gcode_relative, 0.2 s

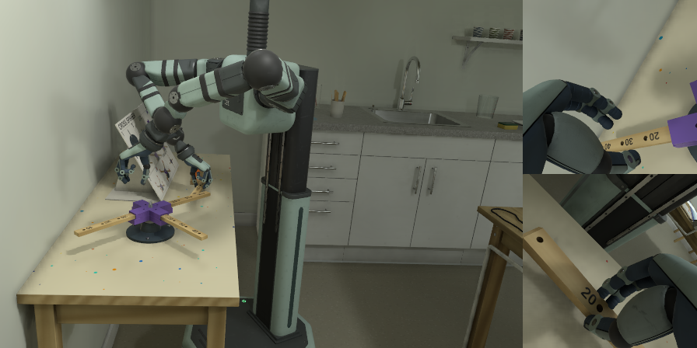R 178 -120 43, 1 0 -100, -82 57 -1, 16, tips 13 25 104, 19 54 106, 4 53 105, -9 35 49. L 493 143 188, 0 1 -100, -75 66 0, 34, tips 12 -16 104, 20 -63 106, 5 -63 105, -8 -34 56. Base. Camera 842 1326 620, -51 -80 -31, -85 51 7

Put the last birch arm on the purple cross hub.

T1 G91 G1 X0.0 Y0.0 Z0.0 A0.0 B0.0 C0.0 S1.2
T1 M100 (thumb) -0.3 -1.6 1.1
T1 M100 (index) 0.4 1.1 0.1
T1 M100 (middle) 0.2 1.0 0.9
T1 M100 (ring) 0.0 0.5 -1.5
T2 G91 G1 X0.0 Y0.0 Z0.0 A0.0 B0.0 C0.0 S35.2
